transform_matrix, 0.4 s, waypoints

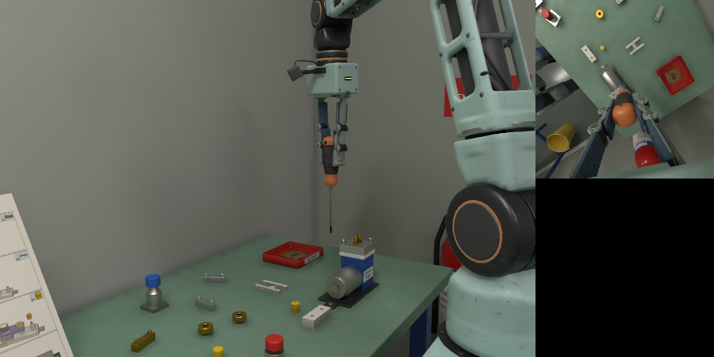R 412 -258 290, 0 0 -100, 94 -34 0, 30. Base. Camera -69 605 402, 59 -79 -16, -80 -60 -2
matrix: 0.344 0.939 0.002 0.412 0.939 -0.344 -0.003 -0.258 -0.002 0.003 -1.000 0.290; gripper: 0.030
base: 0.000 0.000 0.000

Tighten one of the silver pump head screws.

matrix: 0.344 0.939 -0.004 0.391 0.939 -0.344 0.001 -0.273 0.000 -0.004 -1.000 0.279; gripper: 0.021
